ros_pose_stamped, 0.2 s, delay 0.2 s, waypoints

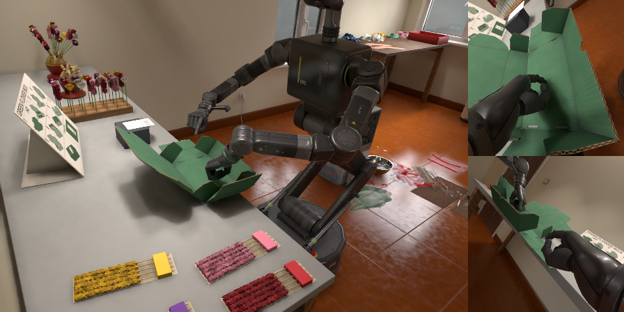R 457 -266 781, 48 40 -78, 60 50 62, 0, tips 33 78 95, 29 110 121, 5 41 64, -10 38 59, -22 38 54. L 562 91 778, -4 10 -99, -32 94 11, 0, tips 33 -78 95, 28 -109 122, 6 -40 64, -9 -38 59, -21 -37 55. Base. Camera 1107 875 1439, -52 -69 -50, -82 57 6
right_pose: {position: {x: 0.4574, y: -0.2665, z: 0.7808}, orientation: {x: 0.398, y: 0.856, z: 0.299, w: 0.142}}
right_gripper: {position: 0.0000}
right_thumb: {thumb_x: 0.0329, thumb_y: 0.0780, thumb_z: 0.0949}
right_index: {index_x: 0.0291, index_y: 0.1100, index_z: 0.1212}
right_middle: {middle_x: 0.0052, middle_y: 0.0406, middle_z: 0.0641}
right_ring: {ring_x: -0.0099, ring_y: 0.0380, ring_z: 0.0590}
right_little: {little_x: -0.0221, little_y: 0.0380, little_z: 0.0542}
left_pose: {position: {x: 0.5622, y: 0.0915, z: 0.7781}, orientation: {x: 0.165, y: -0.985, z: -0.053, w: 0.011}}
left_gripper: {position: 0.0000}
left_thumb: {thumb_x: 0.0327, thumb_y: -0.0775, thumb_z: 0.0948}
left_index: {index_x: 0.0283, index_y: -0.1093, index_z: 0.1215}
left_middle: {middle_x: 0.0055, middle_y: -0.0400, middle_z: 0.0637}
left_ring: {ring_x: -0.0094, ring_y: -0.0378, ring_z: 0.0591}
left_little: {little_x: -0.0214, little_y: -0.0374, little_z: 0.0547}
base: {forward: 0.0000, left: 0.0000, turn_left: 0.000}

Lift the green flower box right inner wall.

right_pose: {position: {x: 0.4316, y: -0.2835, z: 0.7560}, orientation: {x: 0.447, y: 0.816, z: 0.321, w: 0.179}}
right_thumb: {thumb_x: 0.0328, thumb_y: 0.0784, thumb_z: 0.0952}
right_index: {index_x: 0.0294, index_y: 0.1113, index_z: 0.1211}
right_middle: {middle_x: 0.0052, middle_y: 0.0406, middle_z: 0.0640}
right_ring: {ring_x: -0.0099, ring_y: 0.0376, ring_z: 0.0588}
right_little: {little_x: -0.0220, little_y: 0.0380, little_z: 0.0542}
left_pose: {position: {x: 0.5596, y: 0.0959, z: 0.7664}, orientation: {x: 0.164, y: -0.983, z: -0.078, w: 0.016}}
left_thumb: {thumb_x: 0.0327, thumb_y: -0.0783, thumb_z: 0.0946}
left_index: {index_x: 0.0274, index_y: -0.1022, index_z: 0.1237}
left_middle: {middle_x: 0.0055, middle_y: -0.0400, middle_z: 0.0636}
left_ring: {ring_x: -0.0094, ring_y: -0.0378, ring_z: 0.0590}
left_little: {little_x: -0.0219, little_y: -0.0374, little_z: 0.0547}
base: {forward: 0.0001, left: 0.0000, turn_left: 0.000}
